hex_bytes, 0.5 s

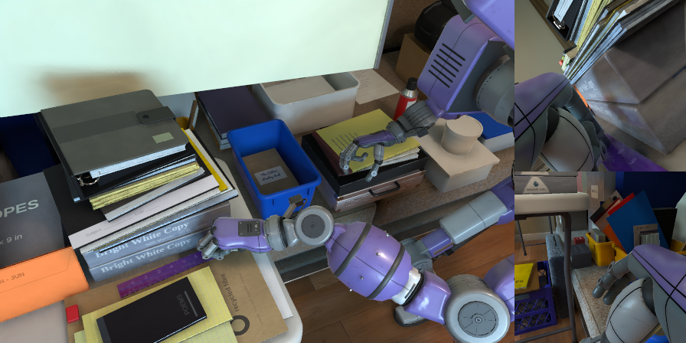R 271 836 811, -32 79 -53, -94 -21 25, 48, tips 15 14 124, 24 77 126, 7 78 125, -10 40 66. L -97 711 474, -58 82 -2, 81 58 3, 0, tips 21 -44 80, 17 -50 125, 6 -44 74, -10 -40 66. Camera 1471, 0 71 70, 100 0 0

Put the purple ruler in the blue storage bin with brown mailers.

A42A098B969CA9346F8837FA80F7FF7FF7FD7FF7FF8007FE8038068058FE9B86D3800800800FFF80080080080980E7FE800800800800800800
